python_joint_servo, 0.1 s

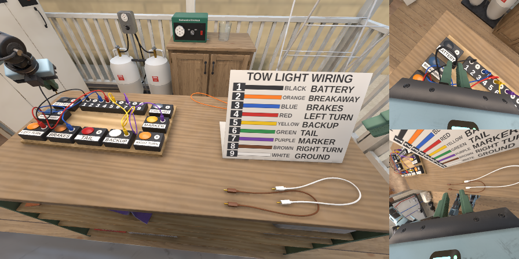R joints 126 81 -83 108 -54 84 -148, 424 -342 1120, 10 58 -81, 3 -82 -58, 26. L joints 130 57 -114 61 -97 60 -146, 654 597 1028, 45 28 -85, 45 -89 -5, 12. Torso joints 435. Base. Head 5 47. Camera 177 6 1346, 68 6 -73, 8 -100 0
right.servo_j([2.197, 1.414, -1.448, 1.893, -0.950, 1.470, -2.588])
right.gripper.move(0.026)
left.servo_j([2.276, 1.001, -1.988, 1.068, -1.698, 1.044, -2.553])
left.gripper.move(0.012)
torso.move(0.435)
base.move(0.000, 0.000, 0.000)
head.move(0.083, 0.822)

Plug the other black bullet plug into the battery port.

left.servo_j([2.127, 0.944, -1.980, 0.955, -1.805, 0.740, -2.440])
left.gripper.move(0.000)
